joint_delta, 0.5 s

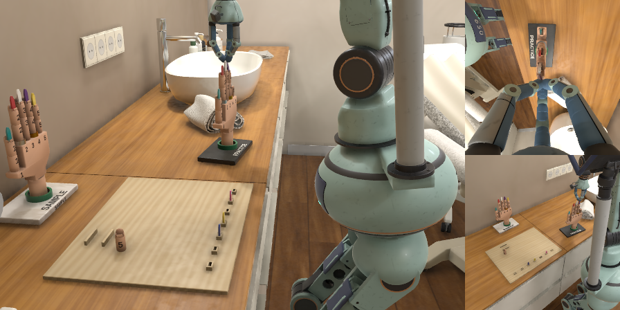R joints 28 -4 114 4 63 10, 322 -164 275, 0 0 -100, 77 -64 0, 0, tips 0 -6 146, 5 3 147, -5 3 147. Torso joints 272. Base. Camera 150 1108 482, 12 -93 -36, -99 -12 -1

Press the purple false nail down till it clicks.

R501499515501487498501t500507497i491494495m510494495 B500500500
